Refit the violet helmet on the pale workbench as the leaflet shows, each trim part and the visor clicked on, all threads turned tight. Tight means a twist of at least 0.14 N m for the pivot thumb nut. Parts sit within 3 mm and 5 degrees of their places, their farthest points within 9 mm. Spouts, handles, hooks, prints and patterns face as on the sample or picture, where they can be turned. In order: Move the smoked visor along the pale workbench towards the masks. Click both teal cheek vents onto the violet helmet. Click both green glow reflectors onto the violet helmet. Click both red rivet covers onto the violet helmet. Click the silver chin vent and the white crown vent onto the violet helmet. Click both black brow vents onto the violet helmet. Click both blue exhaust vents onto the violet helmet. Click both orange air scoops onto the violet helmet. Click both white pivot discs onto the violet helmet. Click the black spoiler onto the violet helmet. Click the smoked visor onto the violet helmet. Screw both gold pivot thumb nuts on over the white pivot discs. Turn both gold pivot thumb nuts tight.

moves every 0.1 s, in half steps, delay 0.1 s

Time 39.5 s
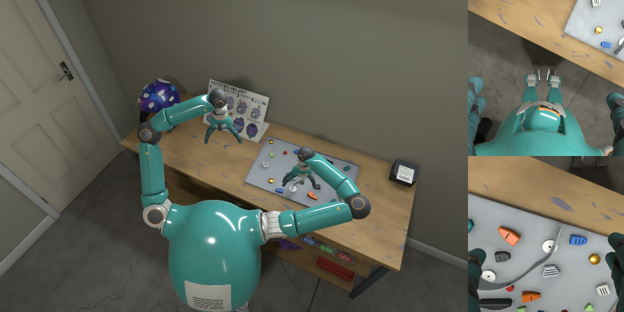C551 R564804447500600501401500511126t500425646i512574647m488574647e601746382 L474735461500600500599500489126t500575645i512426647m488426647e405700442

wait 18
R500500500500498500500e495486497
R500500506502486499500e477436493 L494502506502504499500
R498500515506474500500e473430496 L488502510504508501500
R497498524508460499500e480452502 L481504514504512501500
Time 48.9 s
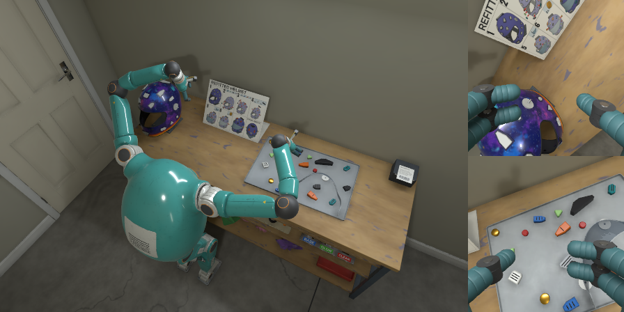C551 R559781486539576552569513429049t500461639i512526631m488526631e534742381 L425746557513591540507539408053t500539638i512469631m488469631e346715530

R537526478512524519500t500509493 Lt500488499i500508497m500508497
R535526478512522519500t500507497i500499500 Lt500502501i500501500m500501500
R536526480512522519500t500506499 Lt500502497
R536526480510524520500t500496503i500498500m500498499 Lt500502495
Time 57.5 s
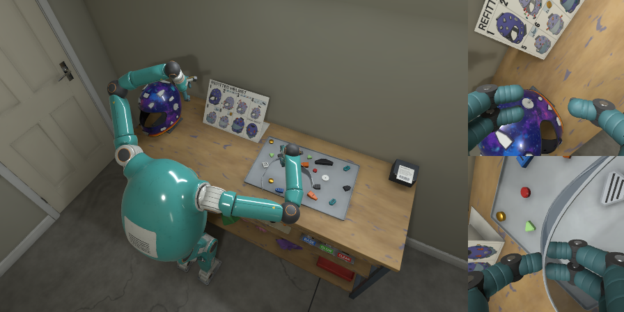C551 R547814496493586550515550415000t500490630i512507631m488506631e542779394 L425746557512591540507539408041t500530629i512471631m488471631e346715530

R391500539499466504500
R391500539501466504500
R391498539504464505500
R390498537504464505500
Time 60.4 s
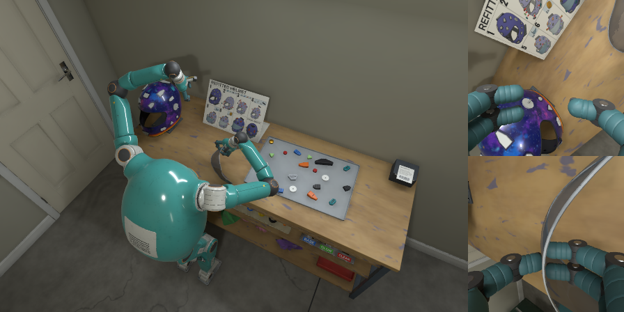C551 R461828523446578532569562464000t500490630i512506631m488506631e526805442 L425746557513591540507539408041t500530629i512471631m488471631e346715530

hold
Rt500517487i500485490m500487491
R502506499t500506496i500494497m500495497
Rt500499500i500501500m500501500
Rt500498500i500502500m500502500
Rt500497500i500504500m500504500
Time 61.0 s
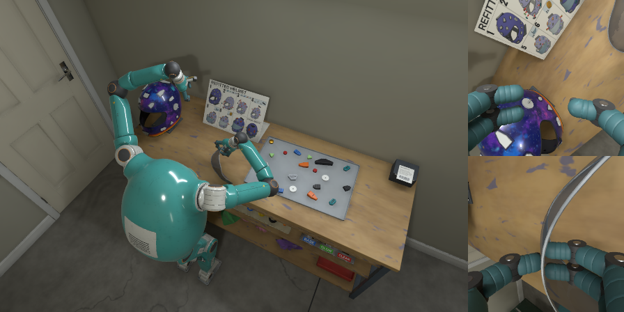C551 R461828523446578532569563464000t500489630i512506631m488505631e526806442 L425746557513591540507539408041t500530629i512471631m488471631e346715530

Rt500496500i500505500m500505500
Rt500489500i500513500m500513500
Rt500486500i500514500m500515500
Rt500492500m500512500
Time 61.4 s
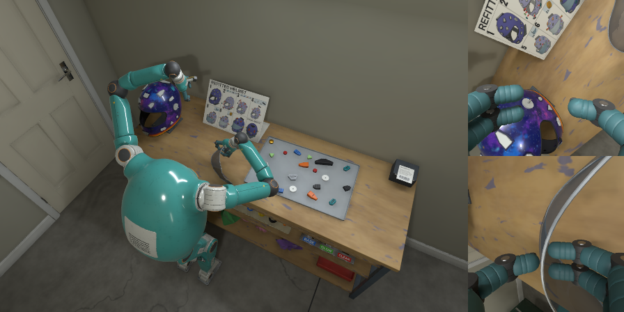C551 R462829523446578532569562464011t500483630i512512631m488511631e526806442 L425746557513591540507539408041t500530629i512471631m488471631e346715530

hold
hold
Rt500501500
hold
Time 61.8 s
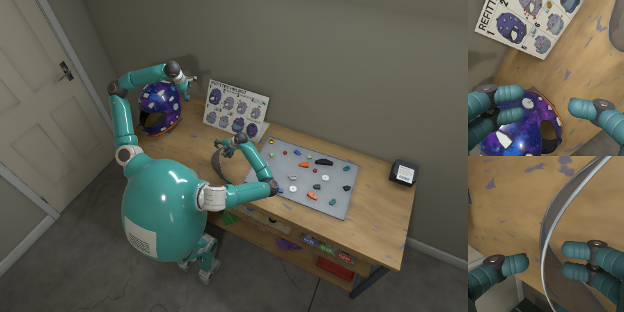C551 R462829523446578532569562464031t500475630i512523631m488523631e526806442 L425746557513591540507539408041t500530629i512471631m488471631e346715530

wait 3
R502498499 L499502503500498500500
R511484494 L494510514497490497500
R524468488499498498500 L487522531491482492500
R541452483499496496500 L479538553486470488500
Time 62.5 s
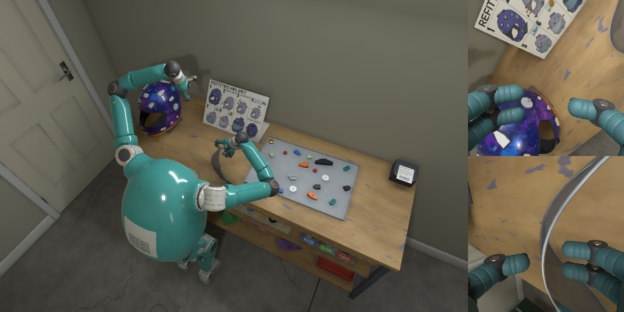C551 R463827523446578532570562464030t500476630i512523631m488523631e527805441 L424748559512591539512538408041t500530629i512471631m488471631e346716530

R554438479498494494500 L471548568481460485500
R564430476496490493500 L469554575479456486500
R568428476496488493500 L468554577479452486500
R565434480496488493500 L468552573482454489500
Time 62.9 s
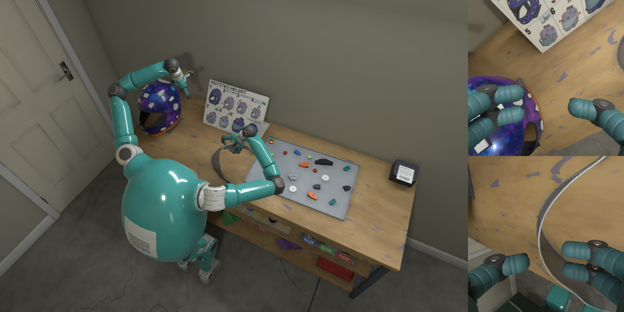C551 R474815518448581528573559466030t500476630i512523631m488523631e533796439 L419757572512595530538524411041t500530629i512471631m488471631e343722534

R559444481495488491500 L472546565484460490500
R546456486496490493500 L480536550487468493500
R532468490496492495500 L486526536491478497500e506510505
R517484495 L493514517497488499500e502498499
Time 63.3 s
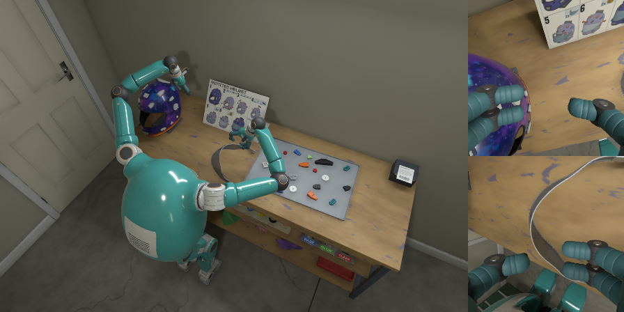C551 R486802514450584521579554471030t500476630i512523631m488523631e536786438 L413767586511597521565509425041t500530629i512471631m488471631e343728537

L497504505e497496497
R500500500 L500498500500500500500e500500500
L500500500
hold
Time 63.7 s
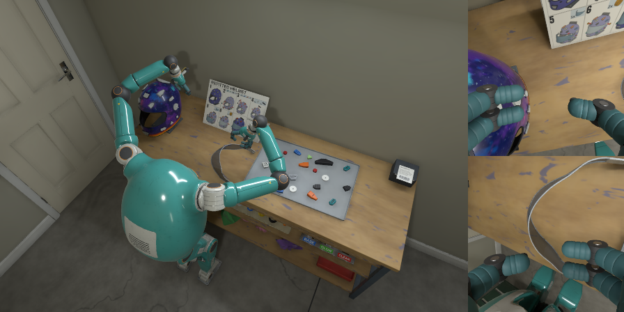C551 R489800513451585520580553472030t500476630i512523631m488523631e536784438 L412769588510597520569507428041t500530629i512471631m488471631e344728537

hold
hold
B500499499
R500500500 B501496497
B502491493
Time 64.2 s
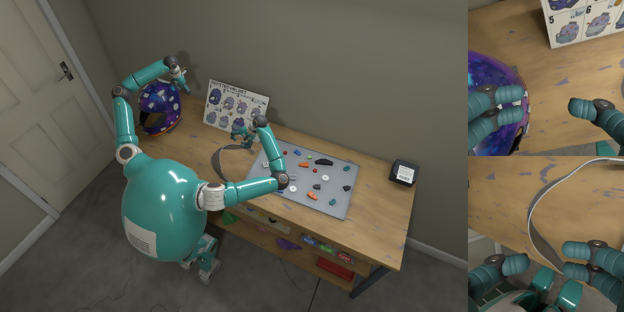C551 R489800513451585520580553472030t500476630i512523631m488523631e537784438 L412769588510597520569507428041t500530629i512471631m488471631e344728537

B502487489
B503483485
B504478482
B505475479
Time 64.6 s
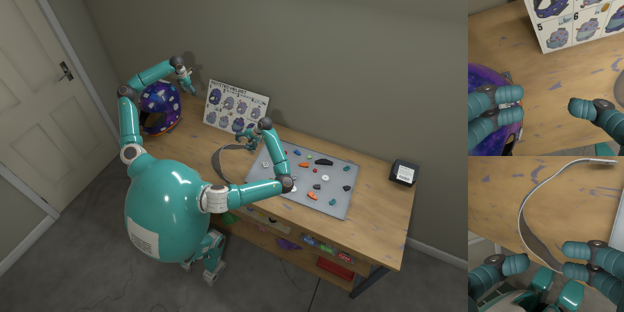C551 R496800509452585521579553469030t500476630i512523631m488523631e542784432 L422769586511597519567507426041t500530629i512471631m488471631e353728537

B505472477
B505469474
B506467472
B506465471
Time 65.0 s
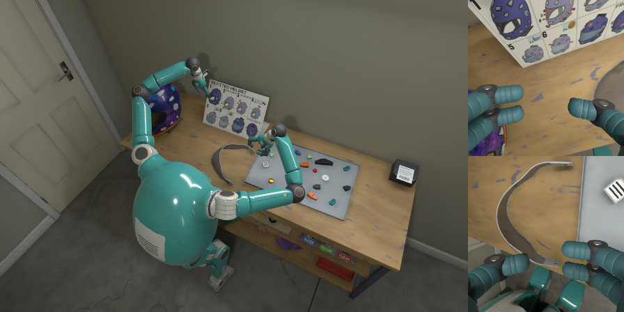C551 R514800498453585524577553464030t500476630i512523631m488523631e554784418 L445769580512597519561507421041t500530629i512471631m488471631e372728536

B506463470
B506463469
B507463468
B507463469
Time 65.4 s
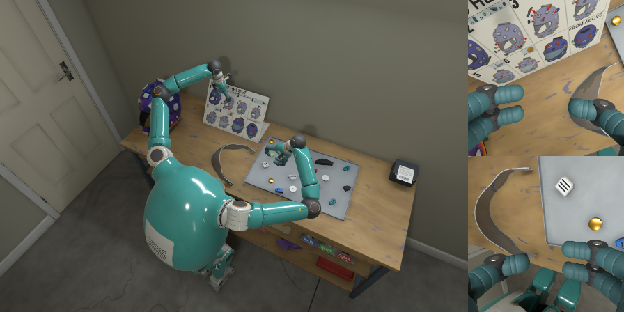C551 R536800482456585529573553457030t500476630i512523631m488523631e568784398 L475769570514597517554507416041t500530629i512471631m488471631e398728533

B506464470
B506465471
B506467472
B505469474
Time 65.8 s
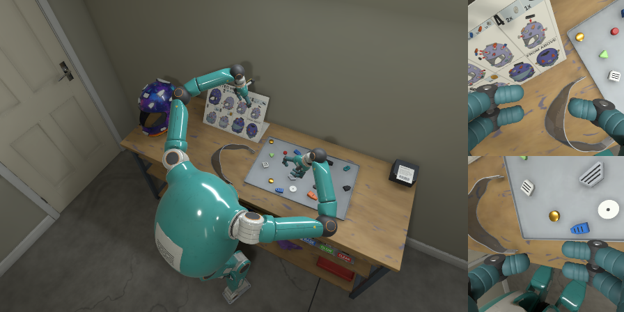C551 R556800464459585533569553450030t500476630i512523631m488523631e580784378 L504769557515597516546507411041t500530629i512471631m488471631e424728528

B505472477
B504476480
B504479482
B503483485
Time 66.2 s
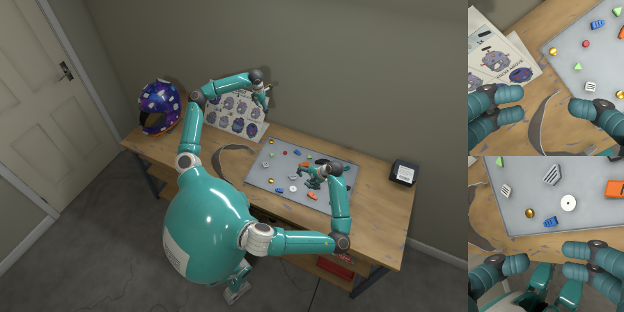C551 R569800450461585535565553446030t500476630i512523631m488523631e588784361 L523769547516597515540507409041t500530629i512471631m488471631e443728522

B503487489
B502492493
B501496497
B501498498
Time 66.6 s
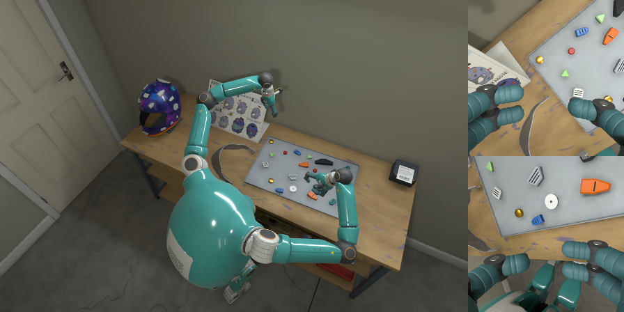C551 R577800440462585537563553443030t500476630i512523631m488523631e592784352 L535769539517597514536508407041t500530629i512471631m488471631e453728518

B503495495
B507489489
B511484484
B515479479
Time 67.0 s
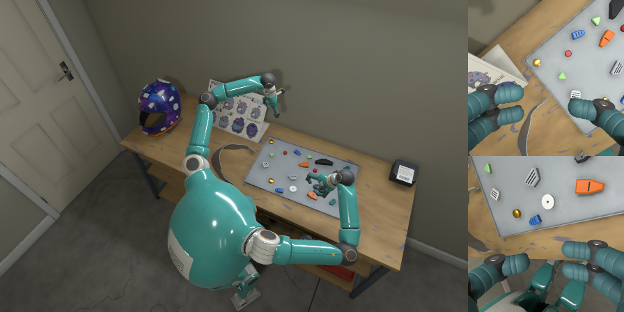C551 R579800438463585538562552442030t500476630i512523631m488523631e594784349 L539769537518597514534507406041t500530629i512471631m488471631e457728518

B517475476
B519471472
B521468469
B522466466
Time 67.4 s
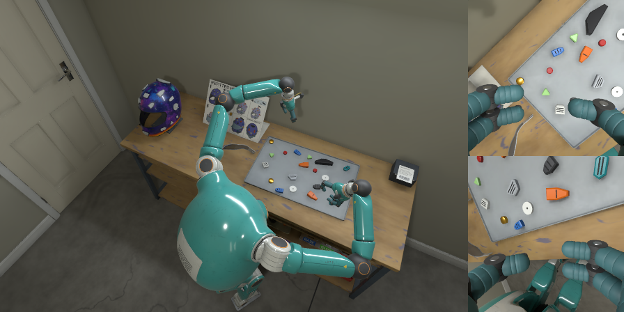C551 R595800425466585540558553438030t500476630i512523631m488523631e602784336 L562769527518597513527507404041t500530629i512471631m488471631e479728514

B523464465
B524463464
B524463464
B524463464
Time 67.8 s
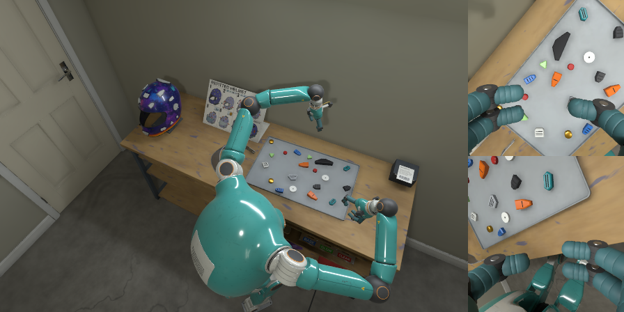C551 R613800407470585543552553433030t500476630i512523631m488523631e613784315 L590769512519597511518507402041t500530629i512471631m488471631e509728505

B524464465
B522466467
B520469469
B518472472
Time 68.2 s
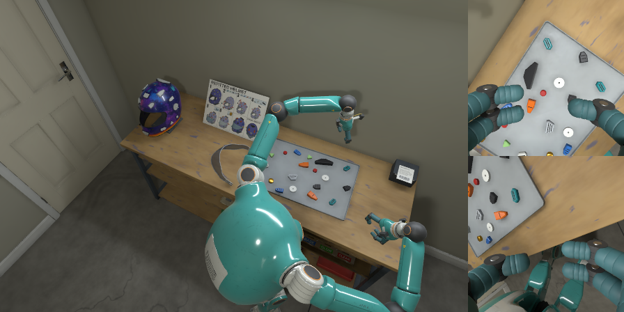C551 R635800382475585547543553427030t500476630i512523631m488523631e622784293 L624769488520598509506507400041t500530629i512471631m488471631e539728493

B516476476
B514480481
B511485485
B507490490
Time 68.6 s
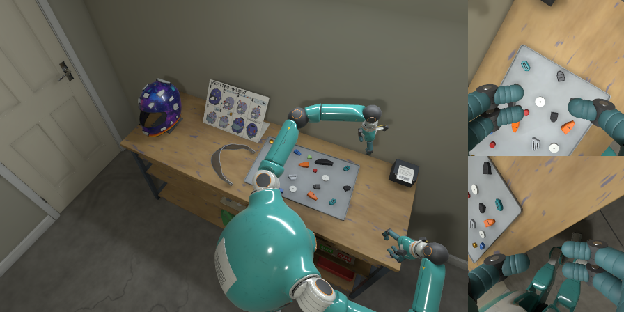C551 R646800364479585548538553424030t500476630i512523631m488523631e627784277 L643769472521598507499507400041t500530629i512471631m488471631e559728483

B503495495
hold
hold
hold
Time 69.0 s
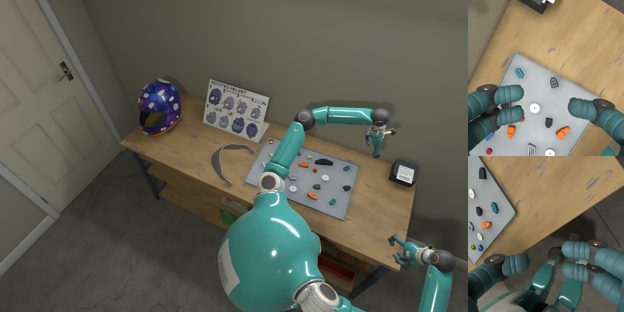C551 R648800360480585549536553423030t500476630i512523631m488523631e628784273 L648769467521597507497507400041t500530629i512471631m488471631e564728480

hold
hold
hold
hold
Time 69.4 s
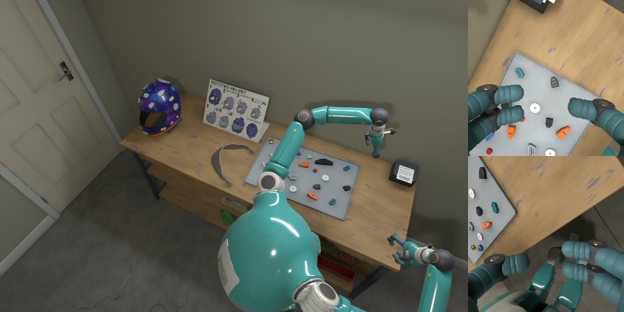C551 R648800360480585549536553423030t500476630i512523631m488523631e628784273 L648769467521597506497507400041t500530629i512471631m488471631e564728480

R500504500 L500504500
R500518500501500502500e504512499 L503520501501500502500e511530509
R500536500499500503500e510532497 L504540501499500503500e520564517
R502550499499500503500e513548496 L504554501499500503500e522586522
R502552499e513550494 L501552502e517586522
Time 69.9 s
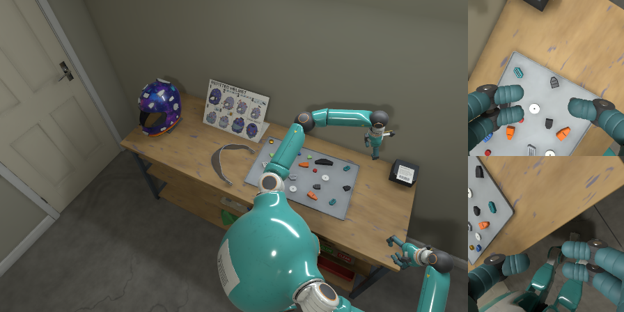C551 R648805360479585548535553423030t500476630i512523631m488523631e628787273 L648774467520598506497507400041t500530629i512471631m488471631e566735482

R500546500e511548494 L498544501e514578517
R498540501e510546497 L497538499e512570513
R500532500e510538497 L499532498e511560509
R500534500e510538497 L500534500e513560507
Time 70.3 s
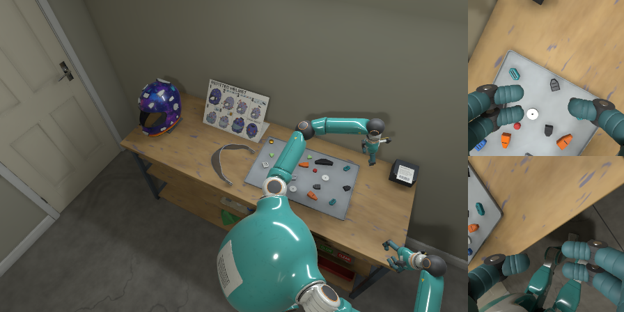C551 R648816360478585548535553423030t500476630i512523631m488523631e631798271 L648785467520598506497507400041t500530629i512471631m488471631e569753486

R500534500499500498500e508542498 L498534501502500499500e513564507
R500528500e508538499 L497528499501500497500e513562507
R500516500501500497500e508528499 L497512499e513550502
R500504500 L498502501e510526499
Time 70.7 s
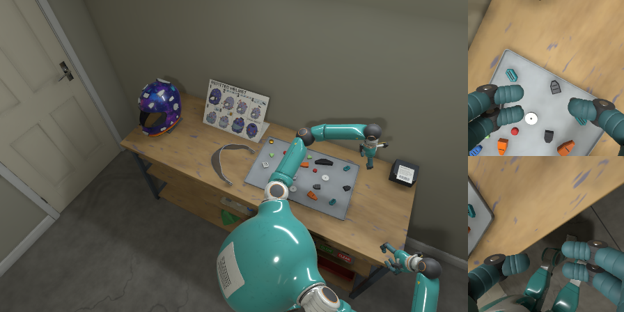C551 R648823360479585548536552423030t500476630i512523631m488523631e633807271 L648792467521598506497507400041t500530629i512471631m488471631e572766488

Le506506498
hold
L500504500
hold
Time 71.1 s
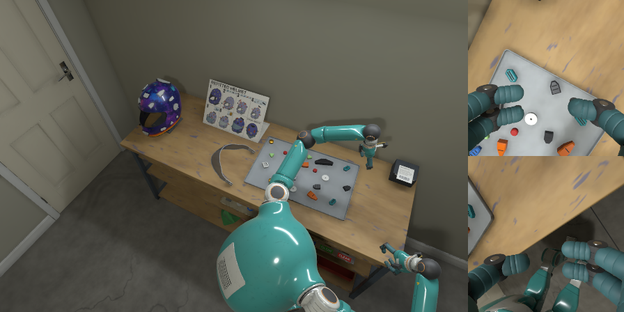C551 R648823360480585549536553423030t500476630i512523631m488523631e633808271 L648792467521597506497507400041t500530629i512471631m488471631e573769488

R496502508t500498500i500502500m500502500 L501506502500498500500t500497500i500501500m500501500
R489504524495498497500 L499514511498494501500t500492498i500505498m500505498e493496504
R480506548492496494500 L500524521497488503500t500498501i500501500m500501500e487496506
R471510574489494493500 L500536532494484506500t500494498i500505498m500505498
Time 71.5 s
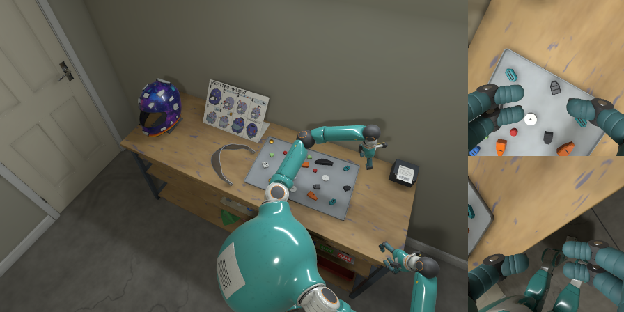C551 R647823362480586547537551422033t500475630i512524631m488524631e634808273 L648793468521598507499507400037t500527629i512472630m488472630e573769488

R464512591487492492500 L500546540494480506500t500502501i500501501m500501501
R460510599484492488500 L501550542494478506500t500498499i500503499m500503499
R459512601484492488500 L501552542494476508500t500503501i500500501m500500501
R459512603484492488500 L501552542494478508500
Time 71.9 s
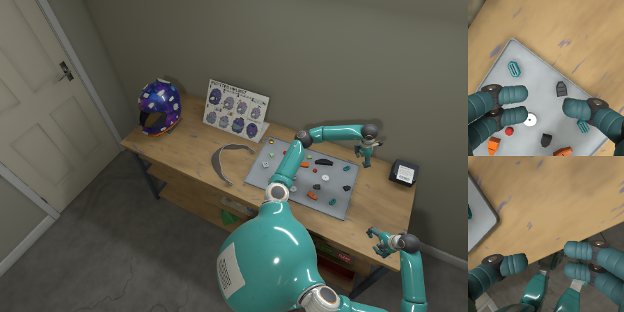C551 R641826378483590539543543420034t500474630i512525631m488525631e641806293 L648801475516599505511503401032t500524628i512475630m488475630e571772490

R458510606484492490500 L501552542496478508500t500502501i500499501
R457510604484492490500 L501552542496478508500
R457510604484492490500 L500554540496478508500
R459510603482492491500 L501554537495478506500
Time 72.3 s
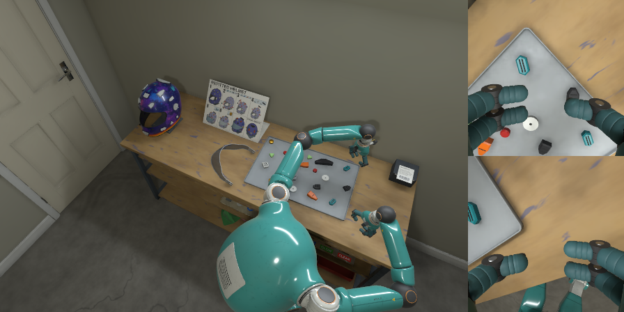C551 R632828401488596526551528419034t500474630i512525631m488525631e643801321 L648812484509600503528500404034t500526629i512475630m488475630e571776491

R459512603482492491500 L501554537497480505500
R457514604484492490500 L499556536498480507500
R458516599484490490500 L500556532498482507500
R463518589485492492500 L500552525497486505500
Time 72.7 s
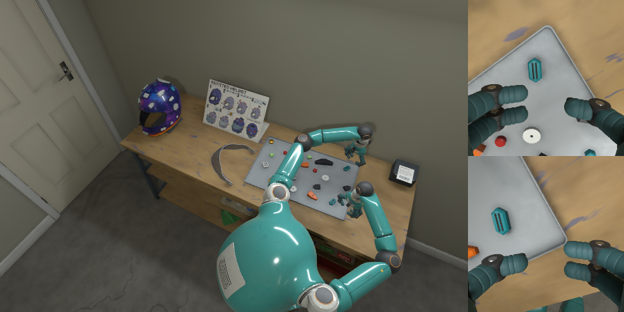C551 R622831426495599510558511420034t500474630i512525631m488525631e634794349 L647826494503600501545500411034t500526629i512475631m488475630e572781491

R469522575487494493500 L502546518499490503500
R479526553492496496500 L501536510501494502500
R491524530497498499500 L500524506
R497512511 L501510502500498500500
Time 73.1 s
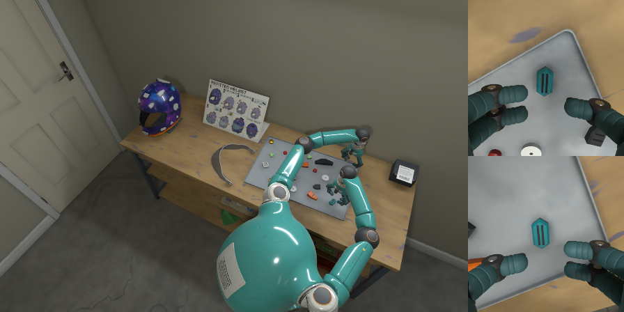C551 R615836442499600500563500422034t500474630i512525631m488525631e618789368 L647836498500600500552500415034t500526629i512475631m488475630e573785491

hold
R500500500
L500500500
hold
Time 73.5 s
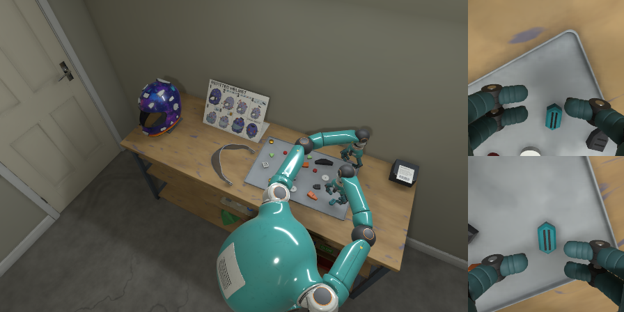C551 R615837443499600500563500422034t500474630i512525631m488525631e617790370 L647837498500600500553500415034t500526629i512475631m488475630e573786491

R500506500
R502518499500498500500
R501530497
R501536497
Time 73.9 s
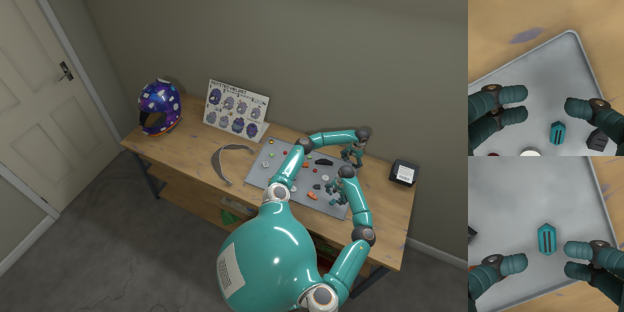C551 R615839443499600500563500423034t500474630i512525631m488525631e617791370 L647837498500600500553500415034t500526629i512475631m488475630e573786491

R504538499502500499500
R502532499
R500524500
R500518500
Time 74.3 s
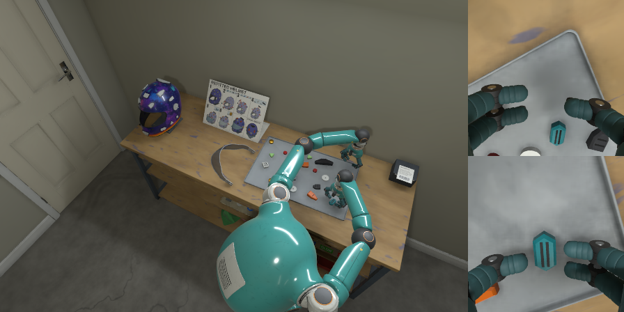C551 R616847443500600500564501423034t500474630i512525631m488525631e618795368 L647837498500600500553500415034t500526629i512475631m488475630e573786491

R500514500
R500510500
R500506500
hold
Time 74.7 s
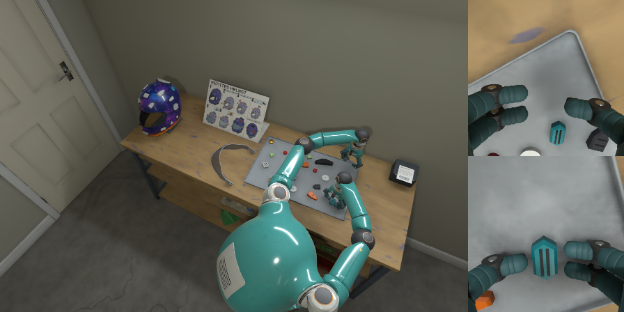C551 R616850443500600501564501423034t500474630i512525631m488525631e618797368 L647837498500600500553500415034t500526629i512475631m488475630e573786491

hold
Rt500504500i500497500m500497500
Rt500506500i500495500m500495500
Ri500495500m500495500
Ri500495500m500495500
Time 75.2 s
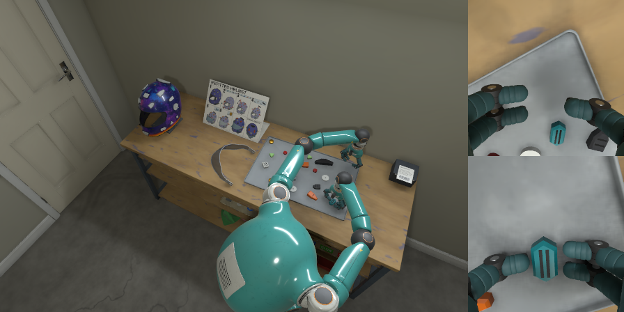C551 R616850443500600501564501423029t500477630i512523631m488523631e618797368 L647837498500600500553500415034t500526629i512475631m488475630e573786491

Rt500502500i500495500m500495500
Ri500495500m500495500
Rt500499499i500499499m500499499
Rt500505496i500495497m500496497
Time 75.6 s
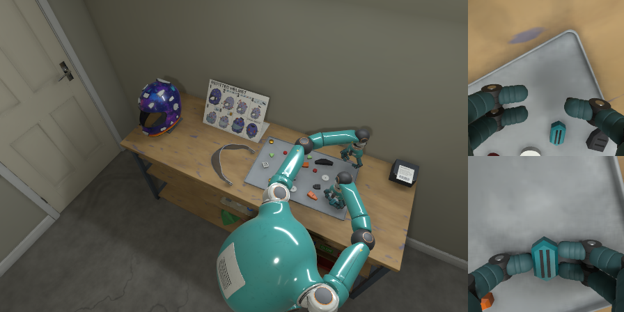C551 R616850443500600501564501423021t500480630i512518631m488518631e618797368 L647837498500600500553500415034t500526629i512475631m488475630e573786491

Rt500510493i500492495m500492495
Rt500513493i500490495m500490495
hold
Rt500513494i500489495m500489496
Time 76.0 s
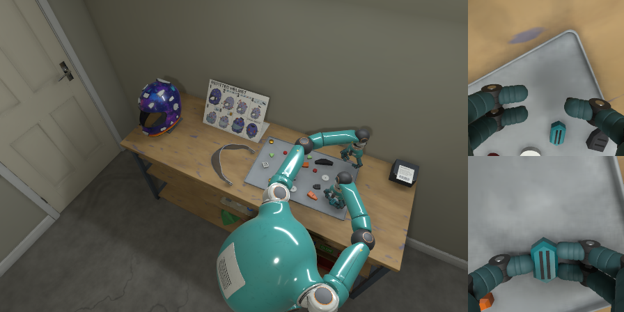C551 R616850443500600501564501423019t500481628i512517630m488517629e618797368 L647837498500600500553500415034t500526629i512475631m488475630e573786491

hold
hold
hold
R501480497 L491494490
